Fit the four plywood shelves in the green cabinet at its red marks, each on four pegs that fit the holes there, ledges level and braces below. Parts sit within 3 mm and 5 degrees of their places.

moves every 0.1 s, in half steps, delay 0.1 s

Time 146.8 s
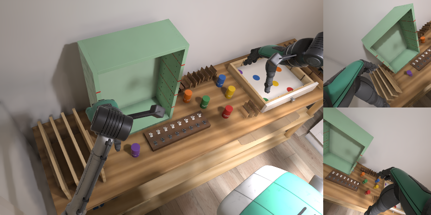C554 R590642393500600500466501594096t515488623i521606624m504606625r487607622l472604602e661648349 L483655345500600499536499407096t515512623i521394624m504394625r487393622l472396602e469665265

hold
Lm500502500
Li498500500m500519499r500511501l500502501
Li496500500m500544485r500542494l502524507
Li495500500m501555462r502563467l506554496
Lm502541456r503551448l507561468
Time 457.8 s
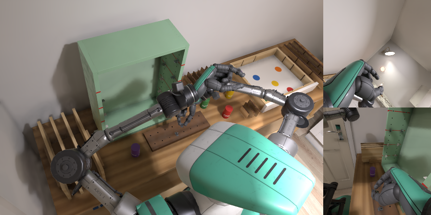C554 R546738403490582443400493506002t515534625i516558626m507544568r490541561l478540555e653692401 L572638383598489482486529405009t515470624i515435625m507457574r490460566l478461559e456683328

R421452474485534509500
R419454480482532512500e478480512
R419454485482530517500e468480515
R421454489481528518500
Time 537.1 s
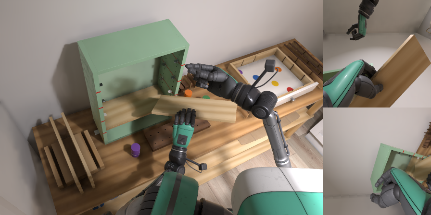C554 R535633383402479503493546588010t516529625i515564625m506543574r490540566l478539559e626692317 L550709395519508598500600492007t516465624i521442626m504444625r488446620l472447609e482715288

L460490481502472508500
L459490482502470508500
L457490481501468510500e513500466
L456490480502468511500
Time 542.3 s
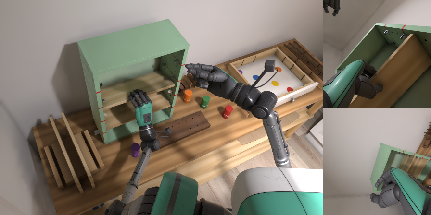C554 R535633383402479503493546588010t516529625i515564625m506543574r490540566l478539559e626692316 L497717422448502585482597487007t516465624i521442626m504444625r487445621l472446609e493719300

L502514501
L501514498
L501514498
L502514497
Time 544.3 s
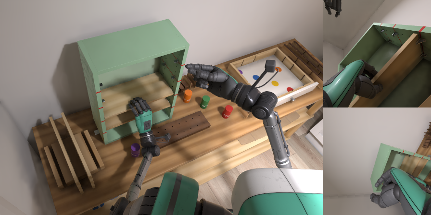C554 R535633383402479503493546588010t516529625i515564625m506543574r490540566l478539559e626692316 L498729421447501585481597487007t515465624i521442625m504444625r488447621l472447609e496719302

hold
L500500500500500500500
hold
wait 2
L500500500500500500500
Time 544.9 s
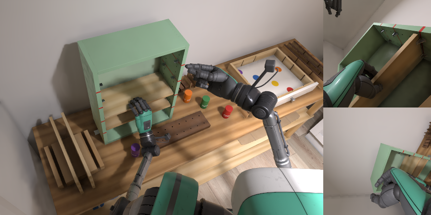C554 R535633383402479503493546588010t516529625i515564625m506543574r490540566l478539559e626692316 L498729421447501585481597487007t515465624i521442625m504444625r488447621l472447609e496719302

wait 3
Lt499486495i500509497m500502499
Lt500496499i500503499m500501500
Lt500501500i500499500m500499500r500499500l500499500
Lt500501500i500499500m500498500r500498500l500498500
Lt500501500i500498500m500498500r500497500l500497500
Lt500502500i500498500m500497500r500497500l500497500
Lt500506500i500494500m500493500r500491500l500493500
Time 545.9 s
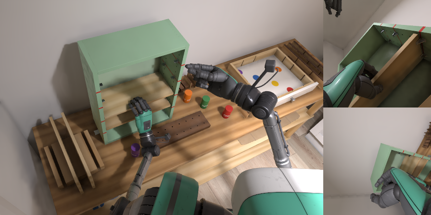C554 R535633383402479503493546588010t516529625i515564625m506543574r490540566l478539559e626692316 L498729421447501585481597487011t515467624i521440626m504442625r488445621l472445609e496719302

Lt500506500i500493500m500492500r500490500l500489500
Li500496500r499491501
Lm500497500l500492500
hold
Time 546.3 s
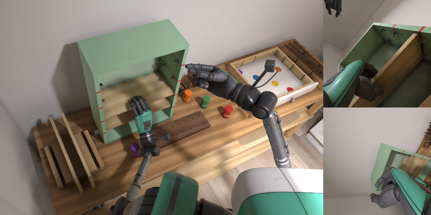C554 R535633383402479503493546588010t516529625i515564625m506543574r490540566l478539559e626692316 L498729421447501585481597487024t515473624i521433626m504435625r488435621l472435609e496719302

hold
L502500497
L506502487497500501500
L513502473
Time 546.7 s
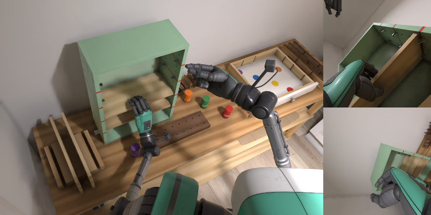C554 R535633383402479503493546588010t516529625i515564625m506543574r490540566l478539559e626692316 L498729421447501585481597487025t515473624i521433626m504434625r487433622l472431609e496719302

L523500455
L532500440
L534498434
L527496434501498498500
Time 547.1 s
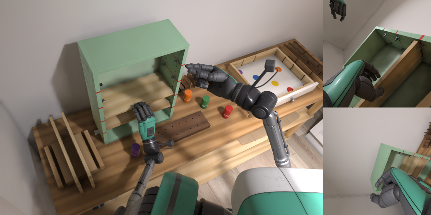C554 R535633383402479503493546588010t516529625i515564625m506543574r490540566l478539559e626692316 L502729412447502585481597486025t515473624i521433626m504434625r487433622l472431609e496720293

L496490433501488488500
L465482434499478480500e509498436
L439474440498474477500e501492443
L422472451499472476500e485488457
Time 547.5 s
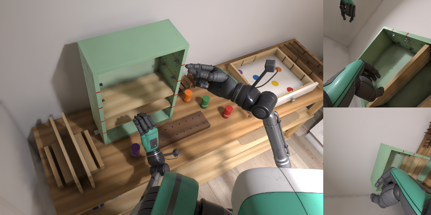C554 R535633383402479503493546588010t516529625i515564625m506543574r490540566l478539559e626692316 L502727397441507580491598484025t515473624i521433626m504434625r487433622l472431609e497720280

L412470459498472477500e484488466
L409470464497474479500e496492466
L406470469497474479500e493490474
L405470473497474479500e480488487
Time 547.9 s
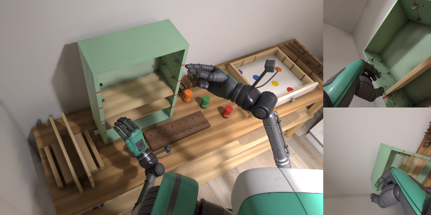C554 R535633383402479503493546588010t516529625i515564625m506543574r490540566l478539559e626692316 L483722387428520567511598482025t515473624i521433626m504434625r487433622l472431609e495718271

L405468478497474479500e481492492
L402468481496474481500e495498497
L400468482496476481500e503502499
L402470481500476478500e504504508
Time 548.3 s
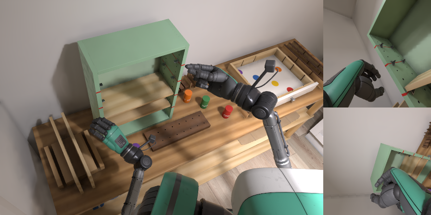C554 R535633383402479503493546588010t516529625i515564625m506543574r490540566l478539559e626692316 L461716381421534551529594483025t515473624i521433626m504434625r487433622l472431609e492716268

L406474479499474476500e500504514
L412476478499474473500e494502520
L421480474500476474500e497504522
L432486472502476472500e492504523
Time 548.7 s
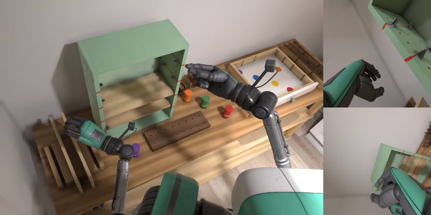C554 R535632383402479503493546588010t516529625i515564625m506543574r490540566l478539559e626692316 L441710376421549536548587490025t515473624i521433626m504434625r487433622l472431609e491716270

L443490470503476471500e493504524
L452492468503476471500
L459498468501478469500
L466502472501480469500
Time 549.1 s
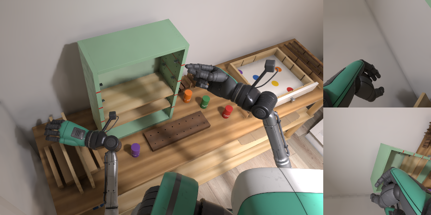C554 R535633383402479503493546588010t516529625i515564625m506543574r490540566l478539559e626692316 L428709369428565524567574501025t515473624i521433626m504434625r487433622l472431609e491717275

L471504476503480471500
L474508481502480468500e515510550
L481510490502480468500e514508559
L487514498499482468500e504504563
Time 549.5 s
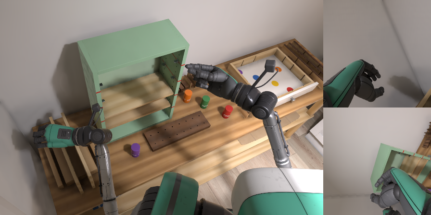C554 R535633383402479503493546588010t516529625i515564625m506543574r490540566l478539559e626692316 L422710363442580515581556513025t515473624i521433626m504434625r487433622l472431609e493719284

L491516506498484467500e497498565
L497518512496484466500e511496577
L502522518495484468500e531494590
L509526523496486466500e541490594
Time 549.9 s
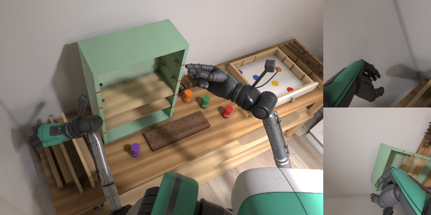C554 R535633383402479504493546588010t516529625i515564625m506543574r490540566l478539559e626692316 L420714364462592508590535524025t515473624i521433626m504434625r487433622l472431609e495719299

L513530523496488466500e542484592
L515536522496488466500e537478585
L516546520495488468500e521476562
L514552519494490472500
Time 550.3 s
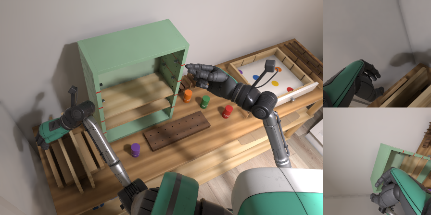C554 R535633383402479504493546588010t516529625i515564625m506543574r490540566l478539559e626692317 L424721369487599502594512533025t515473624i521433626m504434625r487433622l472431609e504716318

L508554510497494483500
L502554504
L500542500
L501526498
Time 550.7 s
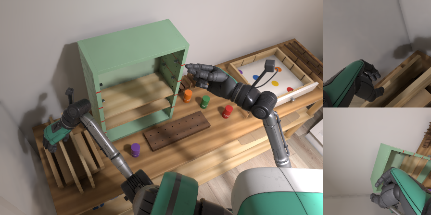C554 R535633383402479503493546588010t516529625i515564625m506543574r490540566l478539559e626692316 L426733371500600499593500537025t515473624i521433626m504434625r487433622l472431609e505714323

L501512498
hold
hold
hold
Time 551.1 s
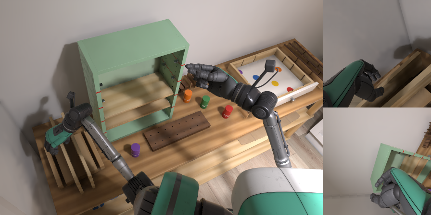C554 R535633383402479503493546588010t516529625i515564625m506543574r490540566l478539559e626692316 L426737371500600499593500537025t515473624i521433626m504434625r487433622l472431609e506715322

hold
L503510499500496500500
L506524499502494501500
L504538498
L501548498
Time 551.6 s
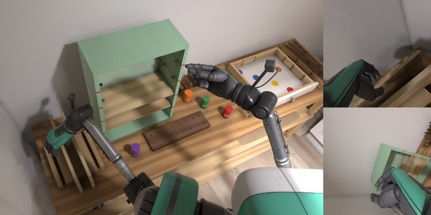C554 R535633383402479503493546588010t516529625i515564625m506543574r490540566l478539559e626692316 L427741371499600500592501539025t515473624i521433626m504434625r487433622l472431609e507715321

L500546500
L500538500
L500526500
L500516500
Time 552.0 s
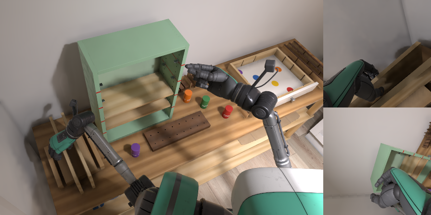C554 R535633383402479503493546588010t516529625i515564625m506543574r490540566l478539559e626692316 L427750371499600500592501539025t515473624i521433626m504434625r487433622l472431609e508716319

hold
L500502500
hold
hold
hold
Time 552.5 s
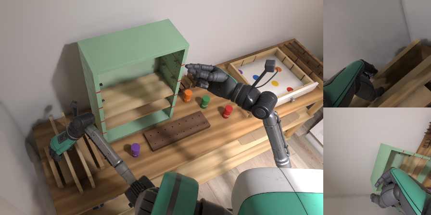C554 R535633383402479503493546588010t516529625i515564625m506543574r490540566l478539559e626692316 L427752371499600500592501539025t515473624i521433626m504434625r487433622l472431609e509716319

hold
Lt500494500i500506500m500505500r500506500l500505501
hold
Li500506500m500505500r500506500l500505500
Lt500495500i500506500m500505500r500506500l501506500
Lt499496500i500506500m500505500r500506500l500506500
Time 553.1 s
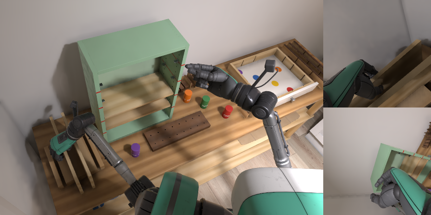C554 R535633383402479503493546588010t516529625i515564625m506543574r490540566l478539559e626692316 L427751371499600500592501539013t516468624i521439626m504439625r487439622l472436609e509716319

Lt499495500i500507500m500505500r500506500l500505500
Lt500501500i500501499m500505500r500506500l500506500
Lm500505500l500506500
Lt500492498i499507498m500501499r500505499l500506500
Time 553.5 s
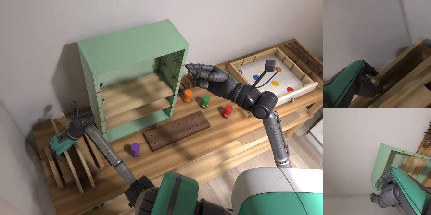C554 R535633383402479503493546588010t516529625i515564625m506543574r490540566l478539559e626692316 L427751371499600500592501539009t515468625i521442626m504444626r487447622l472444610e508716319

Lt501482494i499511497m500501498r501502499
Lt502474491i499514496m500503498r501503499
Lt502474490i499515495m500504498
Lt502475491i499515494
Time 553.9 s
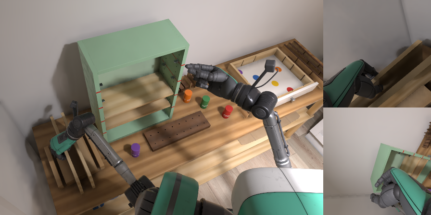C554 R535633383402479503493546588010t516529625i515564625m506543574r490540566l478539559e626692316 L427751371499600500592501539007t515466625i521444626m504445625r487447622l472448609e508716319

Lr501505498
L500496500
L500488500
L500476500
L500462500
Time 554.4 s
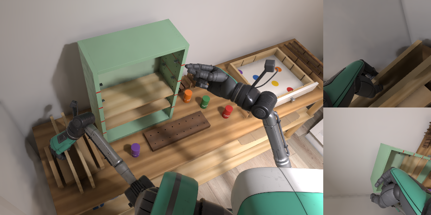C554 R535633383402479503493546588010t516529625i515564625m506543574r490540566l478539559e626692316 L427750371499600500592501539006t516466625i521444626m504445625r488447623l472448609e509716319

L501450498
L501446498e488496507
L501458498
L501478498
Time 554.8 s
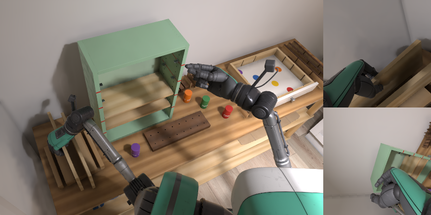C554 R535633383402479503493546588010t516529625i515564625m506543574r490540566l478539559e626692316 L427741371499600500592501539006t516466625i521443626m504445625r488448622l472448609e507716320

L500492500
Lt500476491i499517494r500504498
hold
hold
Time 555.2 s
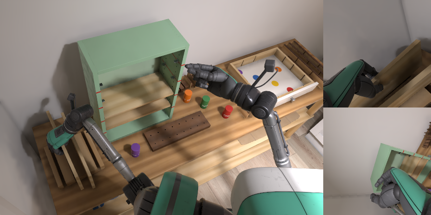C554 R535633383402479503493546588010t516529625i515564625m506543574r490540566l478539559e626692316 L427739371499600500592501539006t516466625i522443627m504445625r487448622l472448609e507715321

L500486500
L500472500
L498454496
L495440489499500504500
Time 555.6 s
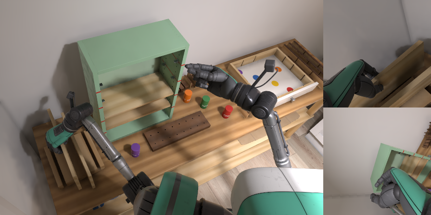C554 R535633383402479503493546588010t516529625i515564625m506543574r490540566l478539559e626692316 L427736371499600500592501539006t516466625i523444627m504445625r487447622l472448610e506715322

L491426482502500516500
L487416472504496527500
L490414465506494535500t500476491i497516493m501503499r501505498l501501500
L494414462506494538500
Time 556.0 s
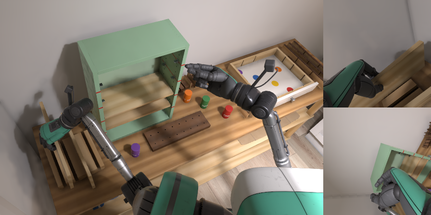C554 R535633383402479503493546588010t516529625i515564625m506543574r490540566l478539559e626692316 L424720367485599502590513541006t516466625i523444627m504445625r487447622l472448610e505715321

L499418461506492538500e495514463
L505420460505492537500e494514462
L508424462505492537500e497514465
L513430466506492538500e499512466
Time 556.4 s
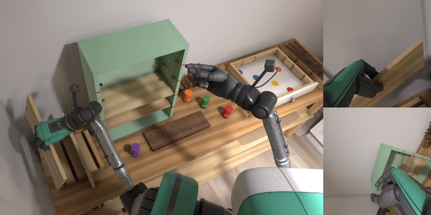C554 R535633383402479503493546588010t516529625i515564625m506543574r490540566l478539559e626692316 L423702359458591505581535546006t516466625i523444626m504445625r487448622l473449610e505718314

L518434469506492538500
L523438472505494537500
L528446480502496537500
L530454487502496537500i497517493m500502499l501501499
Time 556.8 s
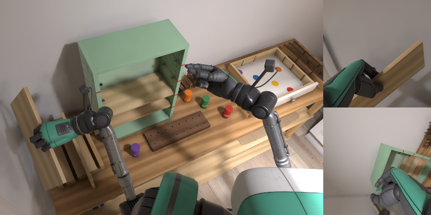C554 R535633383402479503493546588010t516529625i515564625m506543574r490540566l478539559e626692316 L426688352434575506566554552006t516466625i523444626m504445625r487448622l473449610e505721306

L534462496499496538500
L537468503496496538500e484504458
L544478505496498538500e463498447
L550486504495500537500e461494443
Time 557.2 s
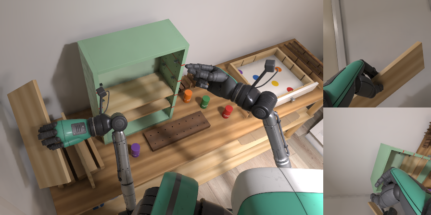C554 R535633383402479503493546588010t516529625i515564625m506543574r490540566l478539559e626692316 L433679352416554504547571552007t516466625i523444627m504445625r487448622l473449609e504722297

L553494499495504537500e475496443
L555500496496506538500e487496443
L556504491496506538500e488494442
L557506487495506537500e486490441
